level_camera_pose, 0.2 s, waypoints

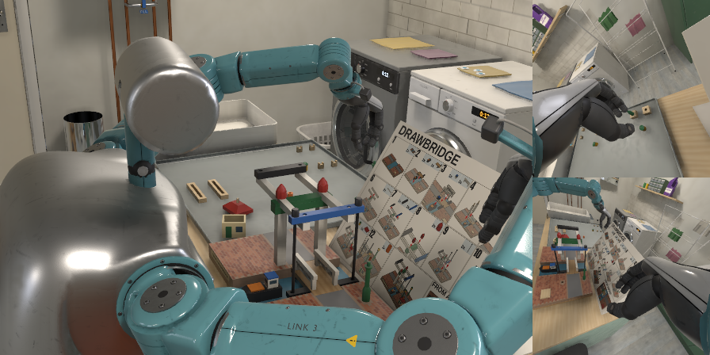R 287 380 745, -35 93 15, 39 0 92, 32, tips 15 23 124, 21 70 125, 4 70 125. L 220 494 1355, -1 100 0, -71 -1 -71, 25, tips 15 -27 124, 21 -66 125, 4 -67 125. Base. Camera 673, 0 39 92, 100 -1 0
R572595436465593515539500592032t500500500i500500500m500500500 L555623589499600500429499429025t500500500i500500500m500500500 B500500500

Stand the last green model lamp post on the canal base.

Ri500499500 L561626600499600500433499426025t500499500
